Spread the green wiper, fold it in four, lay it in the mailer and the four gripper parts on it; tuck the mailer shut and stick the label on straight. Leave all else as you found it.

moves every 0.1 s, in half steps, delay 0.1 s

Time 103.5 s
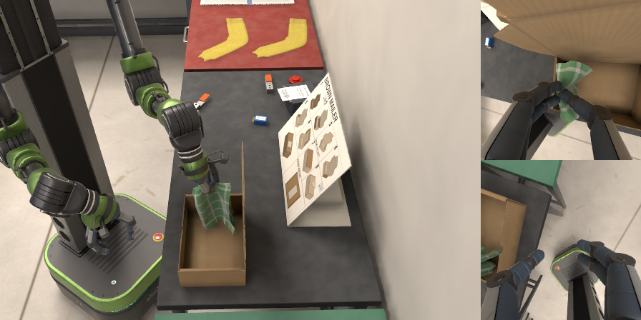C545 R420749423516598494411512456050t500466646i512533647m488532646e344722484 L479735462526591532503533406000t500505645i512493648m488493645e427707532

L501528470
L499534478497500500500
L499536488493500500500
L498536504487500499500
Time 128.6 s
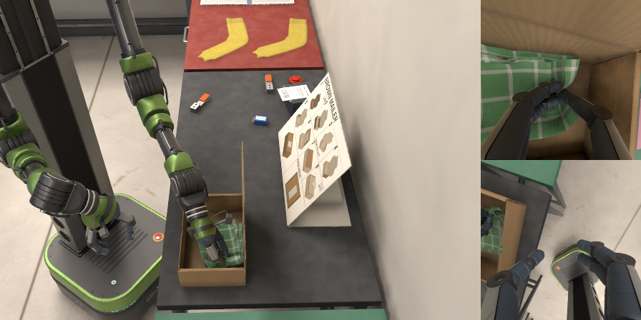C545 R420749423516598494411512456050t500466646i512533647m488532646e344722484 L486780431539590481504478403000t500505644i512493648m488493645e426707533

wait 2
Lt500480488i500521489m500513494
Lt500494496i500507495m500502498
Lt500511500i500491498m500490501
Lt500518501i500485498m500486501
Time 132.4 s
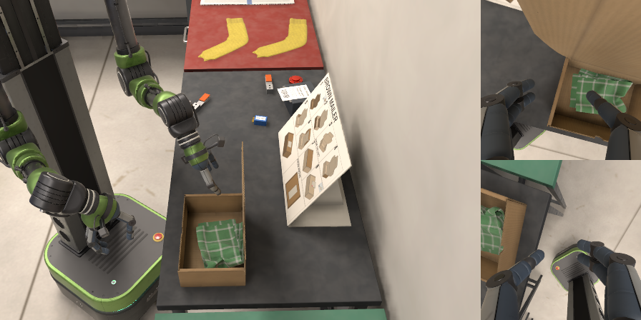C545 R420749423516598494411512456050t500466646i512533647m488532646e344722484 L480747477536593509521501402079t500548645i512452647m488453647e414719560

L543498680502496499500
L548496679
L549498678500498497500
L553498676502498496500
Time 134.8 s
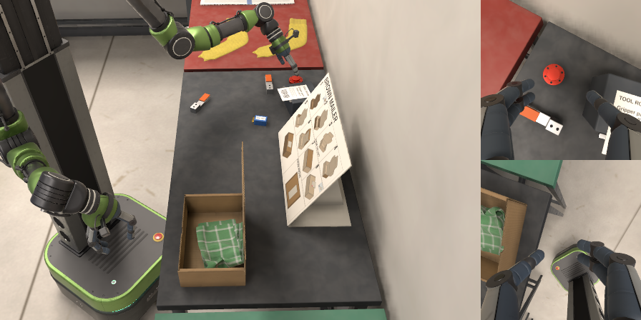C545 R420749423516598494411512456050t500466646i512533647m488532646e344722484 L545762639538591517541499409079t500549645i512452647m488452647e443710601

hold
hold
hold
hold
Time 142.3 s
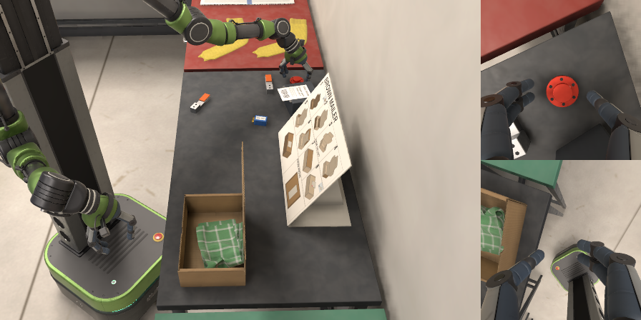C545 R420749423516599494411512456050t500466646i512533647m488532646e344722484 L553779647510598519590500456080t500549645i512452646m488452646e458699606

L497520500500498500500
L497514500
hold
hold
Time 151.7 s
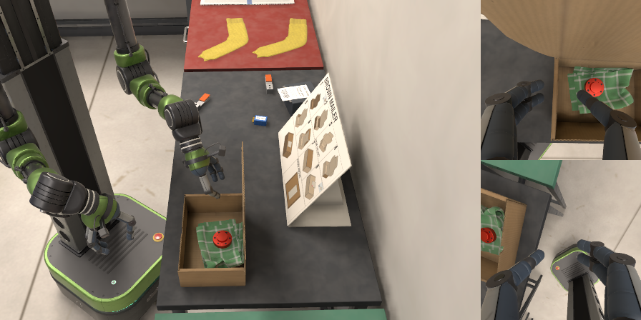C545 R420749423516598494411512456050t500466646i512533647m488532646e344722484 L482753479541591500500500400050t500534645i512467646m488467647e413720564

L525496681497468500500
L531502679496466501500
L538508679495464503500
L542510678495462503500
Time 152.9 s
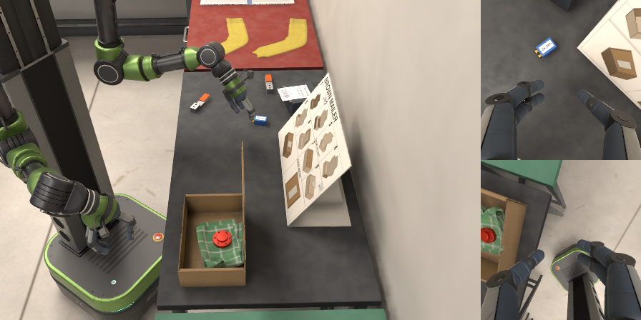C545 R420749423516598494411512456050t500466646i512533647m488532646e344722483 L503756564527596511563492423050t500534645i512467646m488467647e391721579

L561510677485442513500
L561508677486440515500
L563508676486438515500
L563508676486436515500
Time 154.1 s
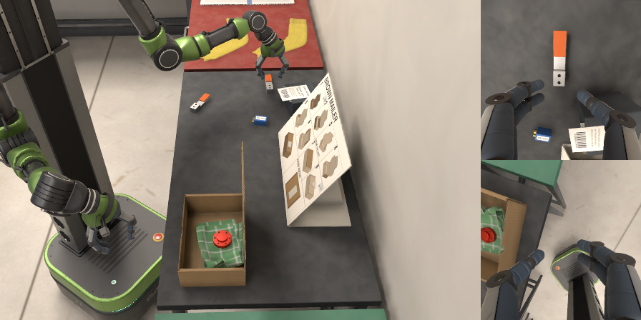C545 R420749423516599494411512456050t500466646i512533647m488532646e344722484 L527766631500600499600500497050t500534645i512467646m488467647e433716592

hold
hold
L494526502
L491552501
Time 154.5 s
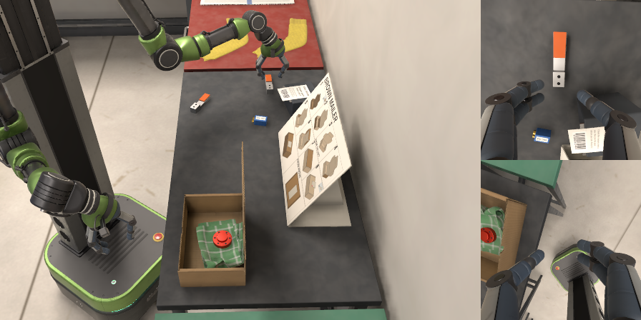C545 R420749423516599494411512456050t500466646i512533647m488532646e344722484 L527766631500600500600500497050t500534645i512467646m488467647e433716592

L488572504
L490572502
L492566503500498497500
L494554502
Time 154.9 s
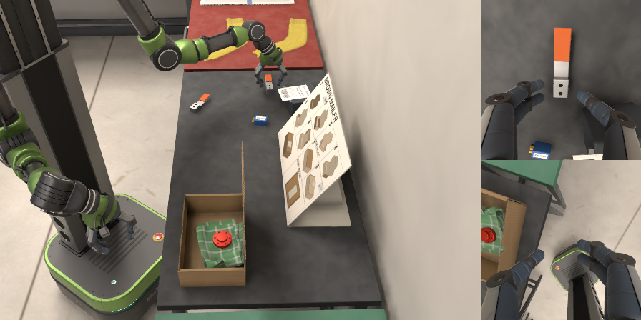C545 R420749423516599494411512456050t500466646i512533647m488532646e344722484 L526777632499600500600500497050t500534645i512467646m488467647e432716592

L496536501
hold
hold
Lt500496500i500504500m500504500
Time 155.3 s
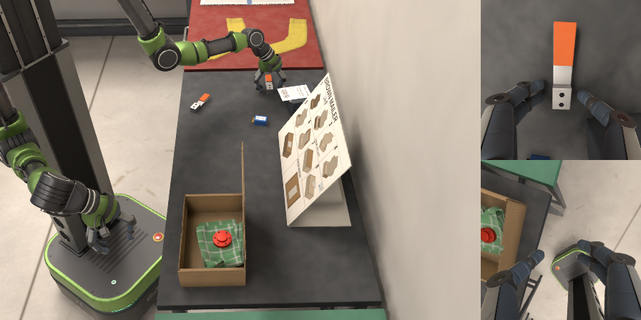C545 R420749423516599494411512456050t500466646i512533647m488532646e344722484 L526783632501600500600499498050t500534645i512466646m488467647e432716592

Lt500488500i500512500m500512500
hold
L499500498500500500500t500488500i500512500m500512500
Lt500489500i500512500m500512500
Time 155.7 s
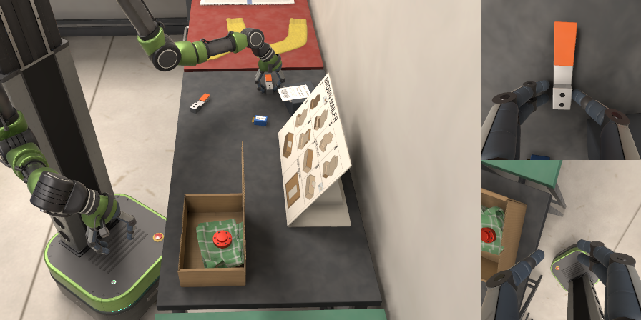C545 R420749423516598494411512456050t500466646i512533647m488532646e344722484 L525783632501600500600499498031t500524645i512476646m488476647e432716592

Lt500497499i500502499m500502499
L497500500t500489495i500509497m500508497
Lt500480490i500515494m500515494
Lt500476489i500518493m500518493
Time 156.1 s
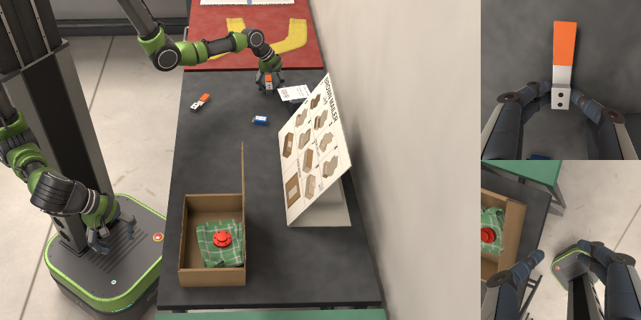C545 R420749423516599494411512456050t500466646i512533647m488532646e344722484 L526783632500600500600500498022t500519645i512480646m488481646e432716592

Li500519493m500519493
hold
Lt500479491
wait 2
L496474498
L493450493500502500500
L478432476497510500500
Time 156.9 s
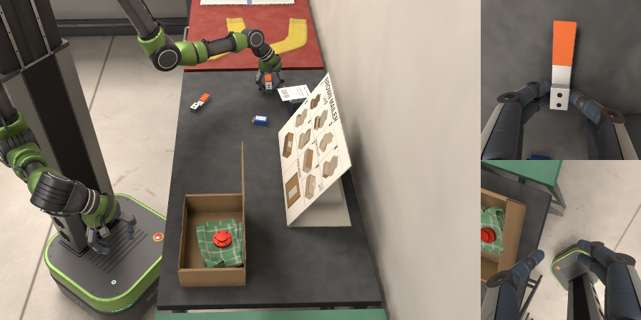C545 R420749423516599494411512456050t500466646i512533647m488532646e344722484 L525783632500600500600500498020t500517644i512480646m488481646e432716592

L459430453497520500500
L435440418494532499500
L420450390493542497500
L411464367492550499500
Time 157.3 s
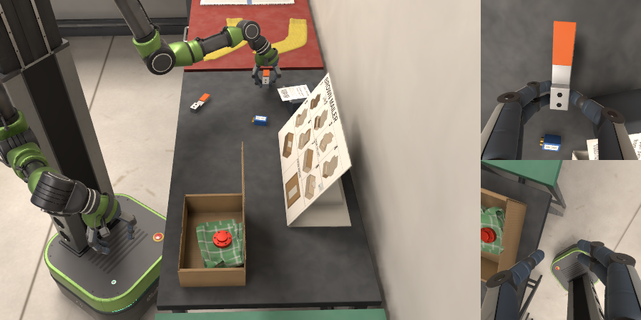C545 R420749423516599494411512456050t500466646i512533647m488532646e344722484 L522773627501600499600499492020t500517644i512480646m488481646e425719589

L408472355492552499500
L409480346493554500500
L411484342494554499500
L416486339496552501500
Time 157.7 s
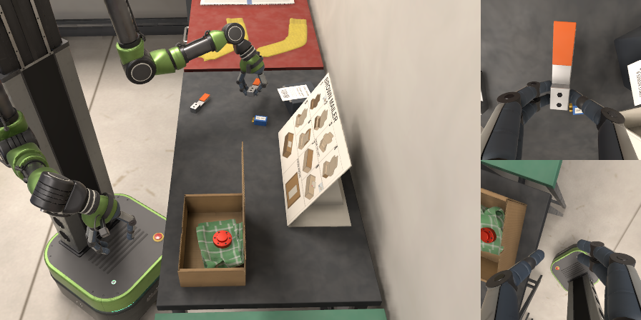C545 R420749423516599494411512456050t500466646i512533647m488532646e344722484 L506767603501600495592497462020t500517644i512480646m488481646e410721580

L420486338497550500500
L424486336498548501500
L425486335500546500500
L429486333500544500500
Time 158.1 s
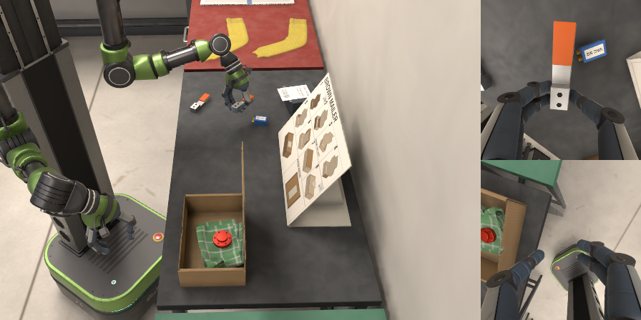C545 R420749423516599494411512456050t500466646i512533647m488532646e344722484 L493765576499600494578497437020t500517644i512480646m488481646e396721576

L433484332501542502500
L437482331503538500500
L442480328503536500500
L447480327503534500500
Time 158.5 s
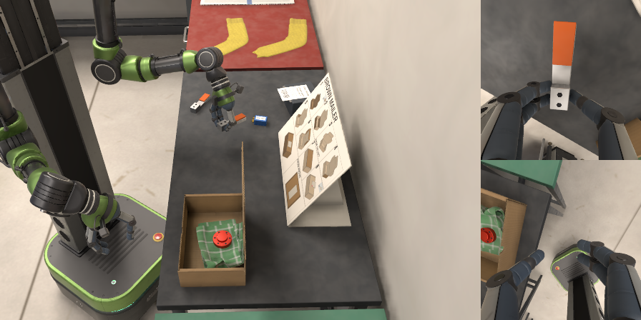C545 R420749423516599494411512456050t500466646i512533647m488532646e344722483 L482763549497600497561499421020t500517644i512480646m488481646e389720580

L453478325503532500500
L456480323503528500500
L462480321503526500500
L468480319503524500500
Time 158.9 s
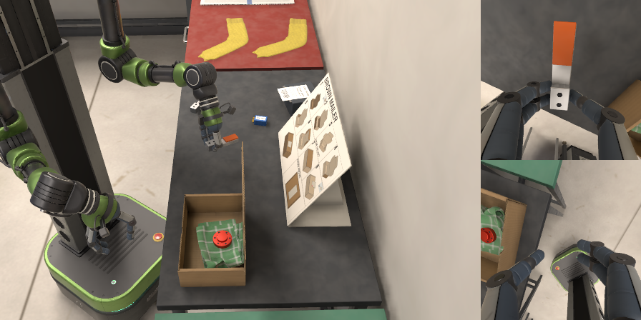C545 R420749423516599494411512456050t500466646i512533647m488532646e344722483 L474759521497600500545502411020t500517644i512480646m488481646e397721582

L473480319503522500500t500480491i500520492
L482482317502520499500
L489486317502518499500
L496492317499516498500
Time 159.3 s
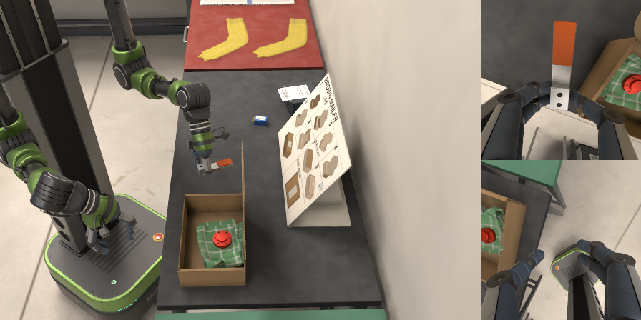C545 R420749423516599494411512456050t500466646i512533647m488532646e344722484 L470757492497600503533504406020t500518644i512480646m488481646e411721570

L503498317499514498500
L511508321496512498500
L518520331495510496500
L521532353
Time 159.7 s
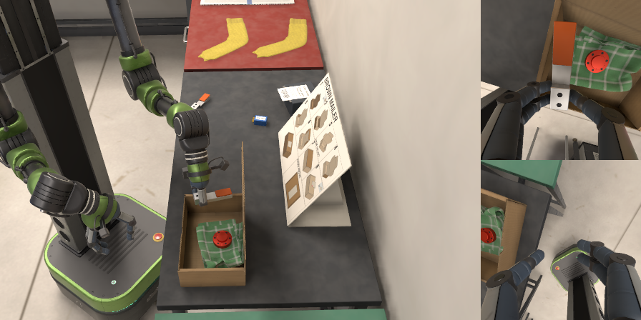C545 R420749423516599494411512456050t500466646i512533647m488532646e344722484 L471757462498600504525505403020t500518644i512480646m488481646e422715549

L522542379493504497500
L520550410493504497500
L516556435
L513560459
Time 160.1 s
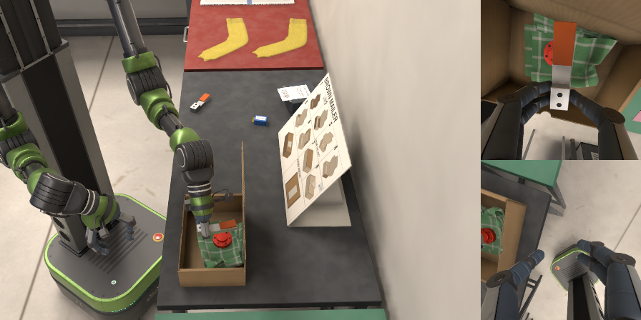C545 R420749423516599494411512456050t500466646i512533647m488532646e344722484 L474763441499600502522503402020t500518644i512480646m488481646e429706532

L509564474496500498500
L505568487
L504568495
L500548500
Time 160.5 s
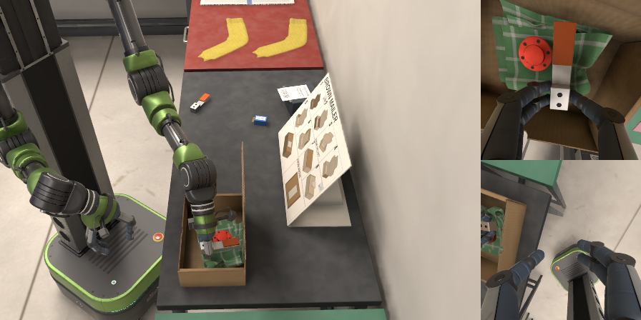C545 R420749423516598494411512456050t500466646i512533647m488532646e344722484 L476773435499600501521501402020t500518644i512480646m488481646e432701526

Lt500478490i500518493m500518493
L500506503
hold
L500500503499500498500
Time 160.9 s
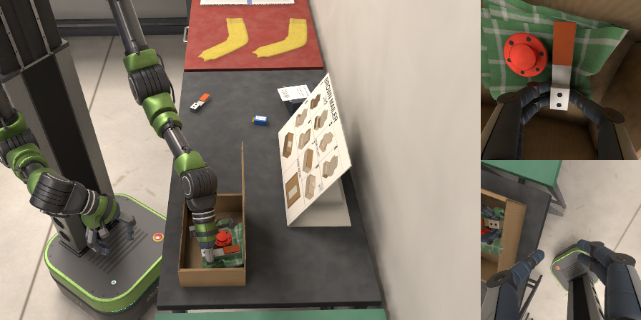C545 R420749423516598494411512456050t500466646i512533647m488532646e344722484 L476780434500600500521500402020t500517644i512480646m488481646e433700524

hold
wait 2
Lt500481491i500516494m500516494
Lt500492497i500507498m500507498
Lt500506501i500496500m500496500
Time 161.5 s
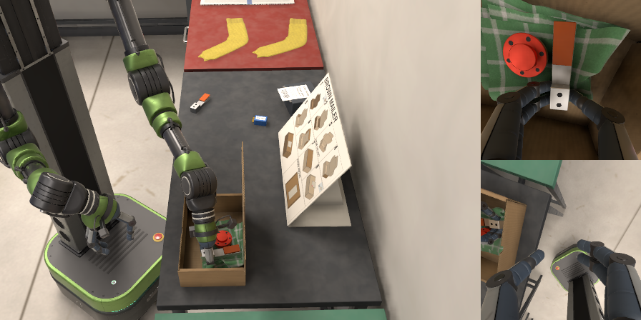C545 R420749423516598494411512456050t500466646i512533647m488532646e344722484 L476781434500600500521500402020t500517644i512480646m488481646e433700525

Lt500511502i500493501m500492501
Lt500512502i500492501m500491501
Lt500511501i500494500
Li500497500m500497500
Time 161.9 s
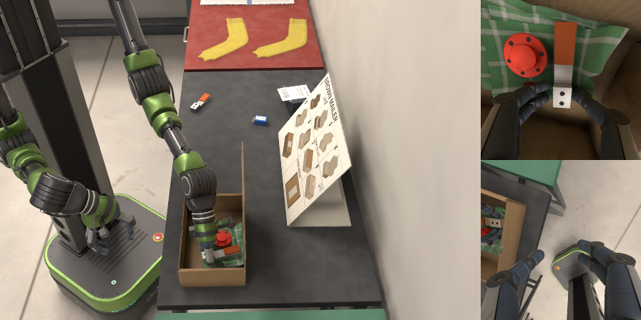C545 R420749423516598494411512456050t500466646i512533647m488532646e344722484 L476781434500600500521500402034t500526645i512475647m488475647e433700525

Lt500505501
Lm500501500
Lt500498500i500502500m500503500
Lt500493498i500505499m500505499
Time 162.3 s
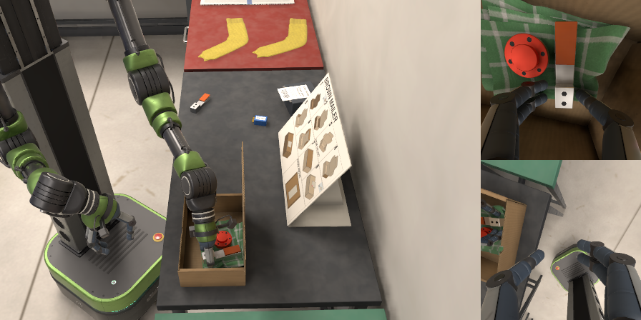C545 R420749423516598494411512456050t500466646i512533647m488532646e344722484 L476781434500600500521500402042t500532646i512472647m488472647e433700525

Lt500490497i500507498m500507498
Lt500493498i500505499m500505499
Lt500503501i500497501m500496501
Lt500505502
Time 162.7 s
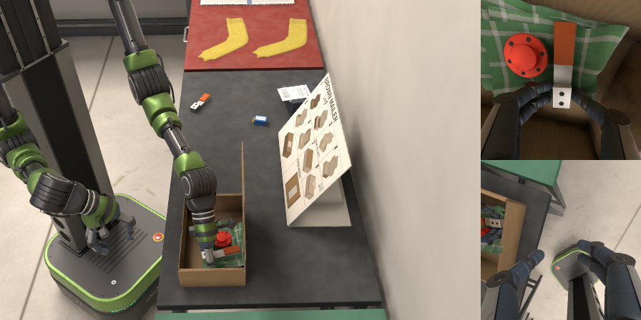C545 R420749423516598494411512456050t500466646i512533647m488532646e344722484 L476781434500600500521500402028t500523644i512478645m488478645e433700525

hold
hold
L499498506
Lt500501500
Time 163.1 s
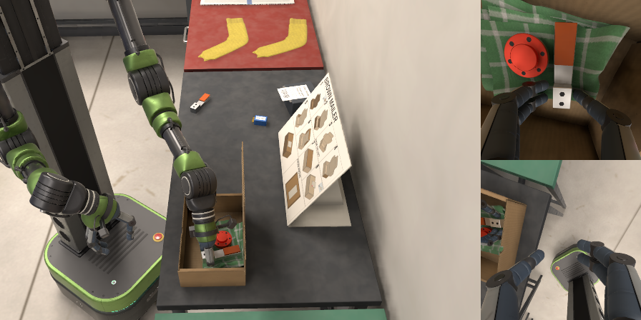C545 R420749423516598494411512456050t500466646i512533647m488532646e344722484 L476781434500600500521500402038t500528646i512473647m488473647e433700525

hold
hold
hold
L500466503
L498436504
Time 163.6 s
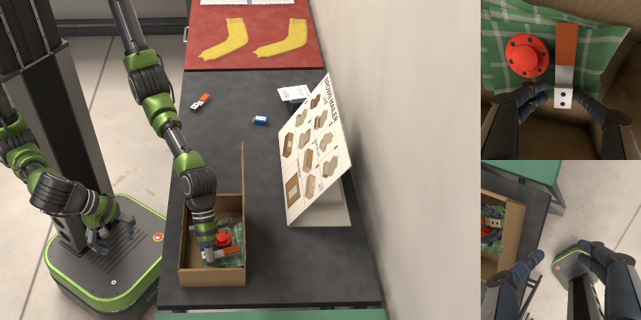C545 R420749423516598494411512456050t500466646i512533647m488532646e344722484 L476781435500600500521500402038t500528645i512473647m488473647e432700525

L496420512
L491424526501498502500t500504500i500496500m500496500
L486430546t500506500i500494500m500494500
L481434567502498503500t500505500m500495500
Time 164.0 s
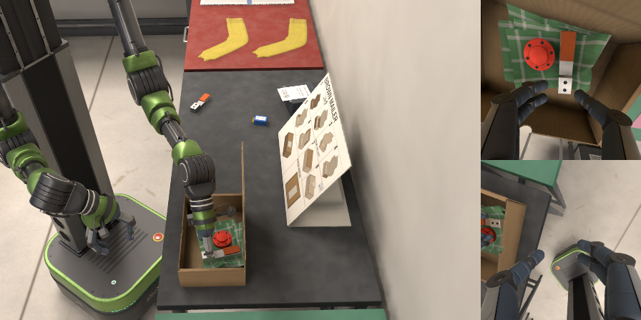C545 R420749423516598494411512456050t500466646i512533647m488532646e344722484 L475769437500600500522500402042t500530646i512472647m488471647e431704529

L476440598502496503500
L472446627503496505500
L471458650503494505500
L474468665505494507500
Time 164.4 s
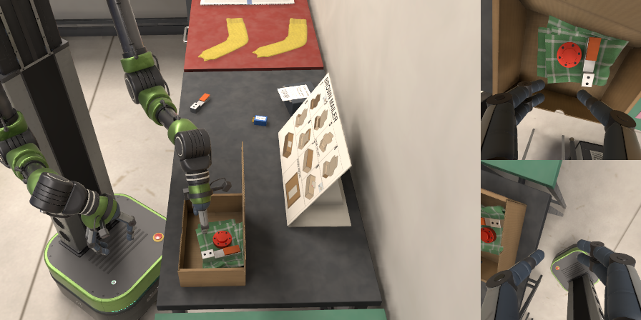C545 R420749423516598494411512456050t500466646i512533647m488532646e344722484 L472759452499600501524501403049t500534645i512467647m488467647e425712541

L477478673505494507500
L482488676505494507500
L488496677503494508500
L492502677503494508500
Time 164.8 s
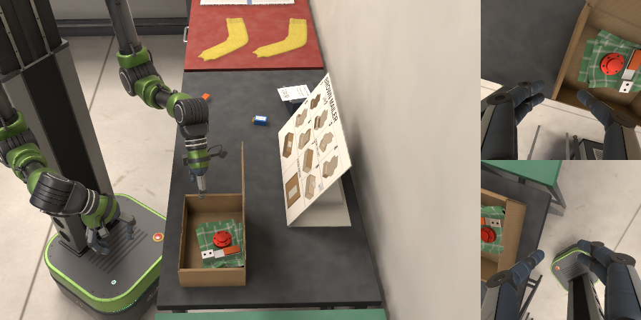C545 R420749423516598494411512456050t500466646i512533647m488532646e344722484 L469756476496600502527503404050t500534645i512467647m488467647e417719560

L498508678501492509500
L502512677501492509500
L507516676500490507500
L508518675497490507500
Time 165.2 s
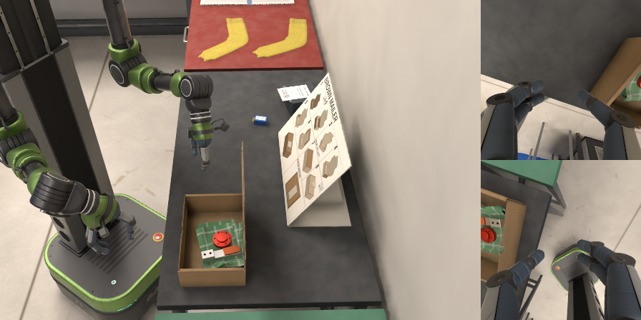C545 R420749423516598494411512456050t500466646i512533647m488532646e344722484 L468757509491600501531504405050t500534645i512467647m488467647e405722577

L509520677497488507500
L509522677496486505500
L509522677496482505500
L508522675495478503500
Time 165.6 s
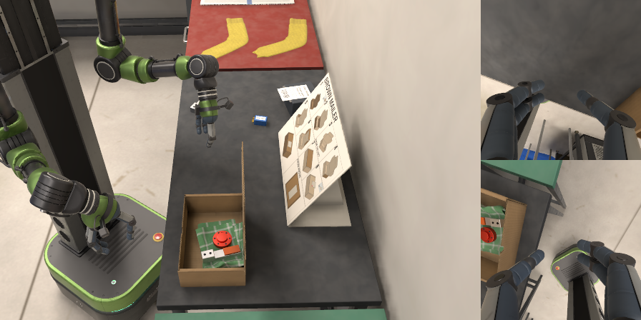C545 R420749423516598494411512456050t500466646i512533647m488532646e344722484 L469759534487599499537503407050t500534645i512467647m488467647e392721583

L503520674495474503500
L497516676496470501500
L484512675498464497500
L469506676501458494500
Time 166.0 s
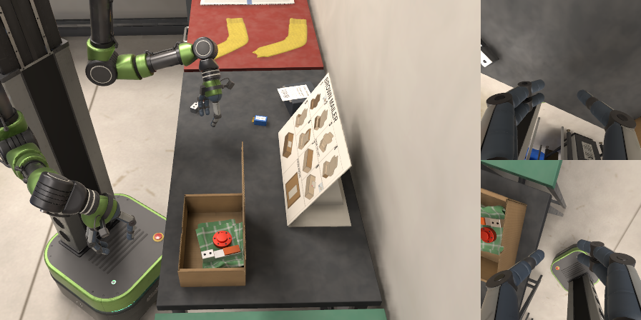C545 R420749423516598494411512456050t500466646i512533647m488532646e344722483 L470762565486599492551500414050t500534645i512467647m488467647e384720576

L450498669506450491500
L435494658512444489500
L423506630518442487500
L424520597522448489500
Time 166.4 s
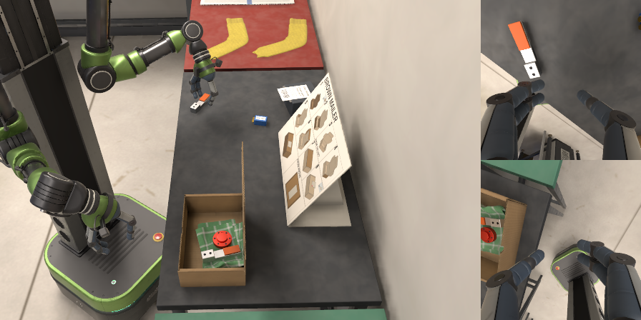C545 R420749423516598494411512456050t500466646i512533647m488532646e344722483 L463762592494599491573498432050t500534645i512467647m488467647e382718565

L444524559519464492500
L467516530
hold
hold
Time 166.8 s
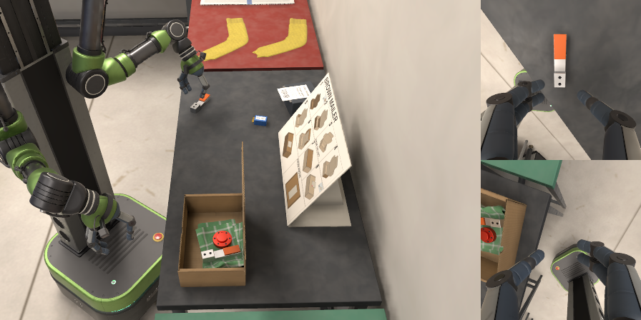C545 R420749423516598494411512456050t500466646i512533647m488532646e344722483 L454765602500600499585500447050t500534645i512467647m488467647e378714552

hold
hold
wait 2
L500502500
hold
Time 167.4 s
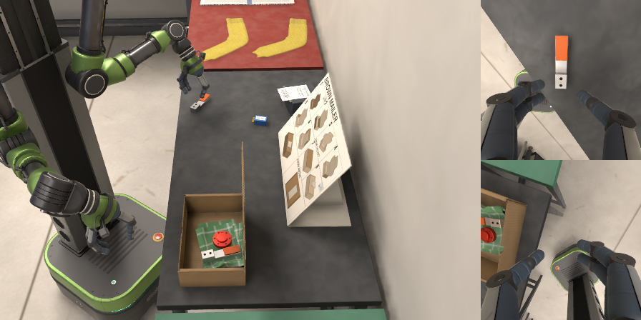C545 R420749423516598494411512456050t500466646i512533647m488532646e344722483 L454765602500600500585500447050t500534645i512467647m488467647e378714552

hold
L498500501
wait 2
L496528501
L494556499502498499500
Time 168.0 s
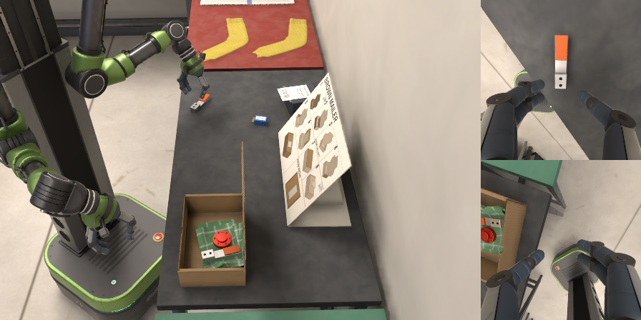C545 R420749423516598494411512456050t500466646i512533647m488532646e344722483 L454766602500600500585500447050t500534645i512467647m488467647e378714552

L492576499
L492576499
L494566499
L496556501
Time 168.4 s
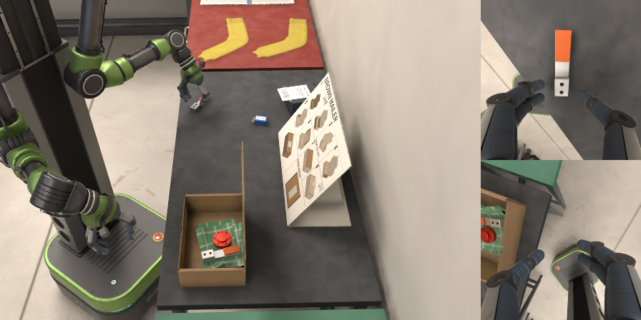C545 R420749423516598494411512456050t500466646i512533647m488532646e344722483 L453776602500600500585500448050t500534645i512467647m488467647e377714551

L498536501
L498520501
hold
Lt500496500i500505500m500505500
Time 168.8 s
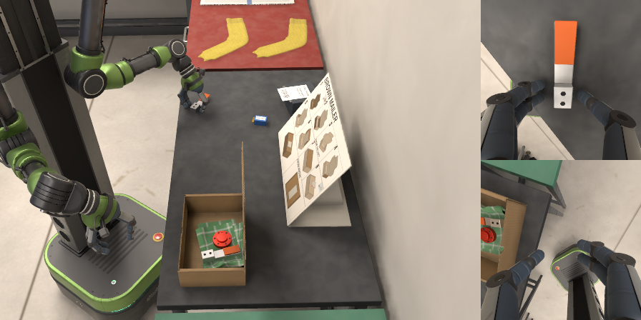C545 R420749423516598494411512456050t500466646i512533647m488532646e344722483 L453783602500600500585500448050t500534645i512467647m488467647e377714551

Lt500488500i500512500m500512500
Li500512500
Lt500488500i500513500m500512500
Lt500491500m500509500
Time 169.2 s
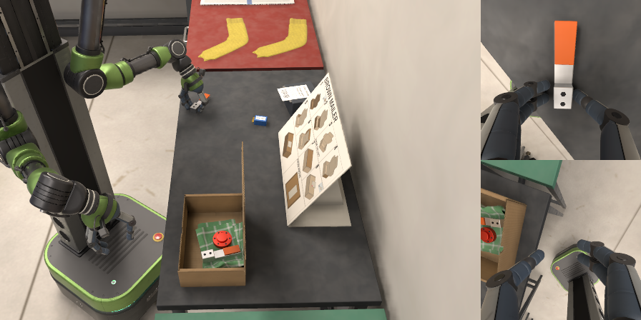C545 R420749423516598494411512456050t500466646i512533647m488532646e344722483 L453783602500600501585500448033t500526646i512475647m488475647e377714551

Lt500490497i500507498m500507498
Lt500482492i500514494m500513495
Lt500476488i500520491m500518492
hold
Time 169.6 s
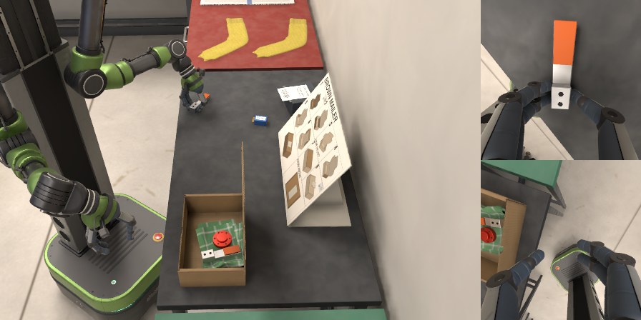C545 R420749423516598494411512456050t500466646i512533647m488532646e344722483 L453783602500600501585500448021t500519645i512481646m488481646e377714551

Li500521492m500519493
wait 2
L502474499
L505448494497502500500
L522428475496512501500
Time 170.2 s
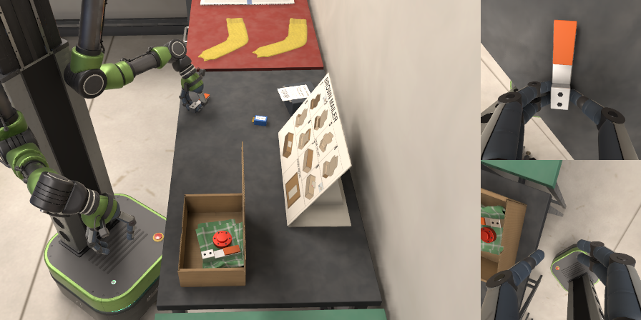C545 R420749423516598494411512456050t500466646i512533647m488532646e344722483 L453783602500600500585500448020t500518644i512481646m488482646e377714551

L539426451490522502500
L560430419485536506500
L572436391481546508500
L573442363478552511500
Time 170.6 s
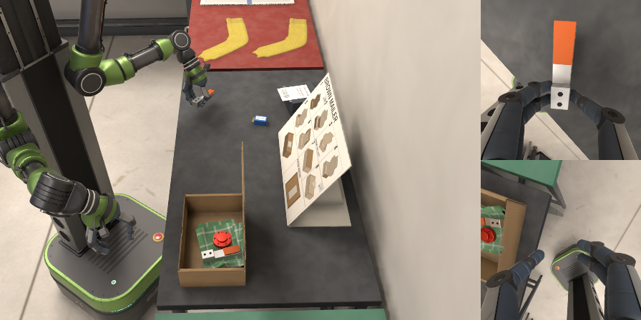C545 R420749423516598494411512456050t500466646i512533647m488532646e344722483 L459771595498600496580499440020t500518644i512481646m488482646e376715557

L563446346479552512500
L545446334481550511500
L527444330483546507500
L509444325487540502500
